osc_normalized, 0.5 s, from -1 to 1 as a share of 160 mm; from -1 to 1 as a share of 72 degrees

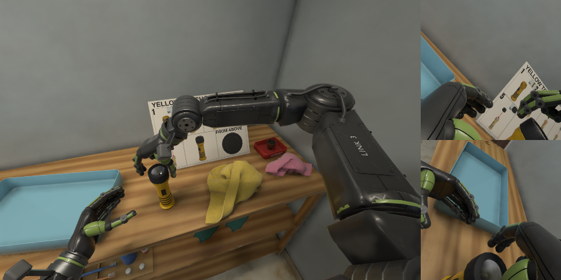R 463 -9 177, 0 0 -100, 52 86 0, 81, tips 15 -2 124, 23 94 125, 6 95 125, -10 42 59, -22 41 53. L 424 94 139, 34 -94 0, -94 -34 0, 80, tips 15 1 125, 21 -94 125, 4 -94 125, -12 -95 122, -27 -96 106. Base. Head -22 38. Camera 101 -32 553, 73 -30 -62, -37 -93 0

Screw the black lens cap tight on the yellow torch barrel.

[-0.019, -0.033, 0.252, 0.000, -0.002, -0.102, -0.67, -0.002, 0.006, 0.003, 0.000, 0.000, 0.000, 0.000, 0.000, 0.000, 0.001, -0.003, 0.016, 0.004, -0.010, 0.022, 0.000, 0.000, 0.000, 0.000, 0.000, 0.000, -0.67, 0.000, 0.000, 0.000, 0.000, 0.000, 0.000, 0.000, 0.000, 0.000, 0.000, 0.000, 0.000, 0.000, 0.000, 0.000, 0.000, 0.000, 0.000, 0.000, 0.000]
